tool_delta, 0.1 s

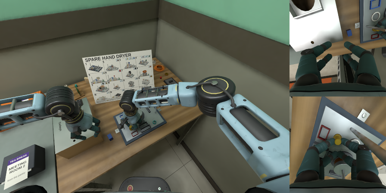R -67 599 289, -1 100 0, -84 0 54, 10, tips 18 -12 131, 19 14 131, -19 5 128, -19 -6 128. L -237 480 193, 0 100 0, 97 0 26, 29, tips 19 23 131, 19 -22 131, -19 -23 131, -19 23 131. Base. Camera 1462, 0 77 63, 100 0 0

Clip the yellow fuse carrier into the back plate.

R500500495500500500490t500513495i500480491m500489494r500511495 L500500500500500500499t500500500i500500500m500500500r500500500 B500500500
